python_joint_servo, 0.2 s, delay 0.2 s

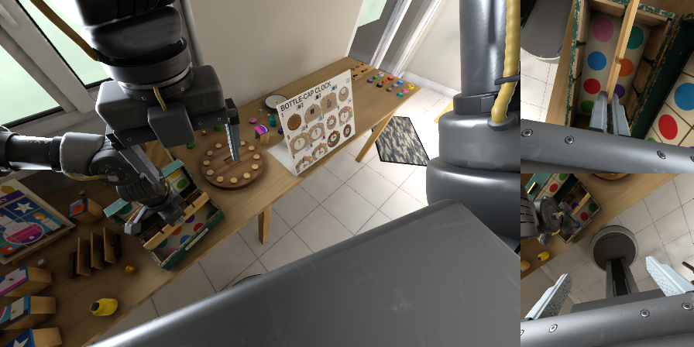R joints 137 3 -85 116 -71 45 -147, 317 5 445, 0 0 -100, 0 -100 0, 110. L joints 96 19 -117 119 -64 -7 126, 422 137 101, 1 -3 -100, 87 48 0, 4. Torso joints 736. Base. Head -20 54. Camera 119 -25 661, 55 -20 -81, -34 -94 0
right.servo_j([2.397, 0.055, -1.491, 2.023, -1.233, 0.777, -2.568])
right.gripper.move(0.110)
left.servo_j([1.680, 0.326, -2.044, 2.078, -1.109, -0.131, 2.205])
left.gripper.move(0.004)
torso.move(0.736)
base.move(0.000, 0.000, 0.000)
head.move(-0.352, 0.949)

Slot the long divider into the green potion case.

right.servo_j([2.397, 0.056, -1.491, 2.025, -1.233, 0.777, -2.568])
left.servo_j([1.673, 0.332, -2.048, 2.085, -1.108, -0.141, 2.204])
left.gripper.move(0.000)
head.move(-0.350, 0.949)
